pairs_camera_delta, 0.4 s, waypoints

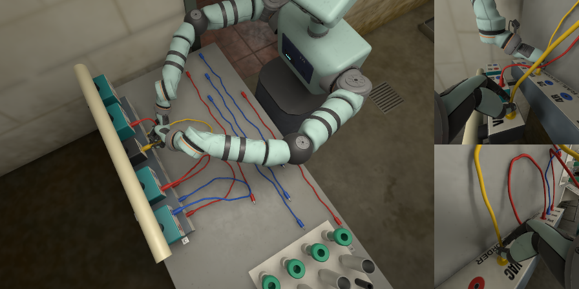R -255 -53 937, -73 33 60, 47 88 9, 0, tips 16 32 103, 14 47 104, 5 37 57. L -213 0 756, -63 51 59, 49 85 -20, 0, tips 14 -32 103, 14 -47 104, 6 -37 55. Base. Camera 912, -2 -34 -94

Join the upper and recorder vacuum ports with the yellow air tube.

R: position x=-12 y=+3 z=+3 rotation rx=+0.0 ry=+0.1 rz=+0.5 thumb thumb_x=-1 thumb_y=+20 thumb_z=-9 index index_x=+4 index_y=-20 index_z=-9 middle middle_x=+0 middle_y=+0 middle_z=-3 | L: position x=-8 y=+9 z=+2 rotation rx=+0.3 ry=+0.0 rz=-0.2 grip=+1 thumb thumb_x=+1 thumb_y=-20 thumb_z=-8 index index_x=+3 index_y=+19 index_z=-9 middle middle_x=+0 middle_y=+0 middle_z=-1 | base forward=+1 left=+0 turn_left=+0.0
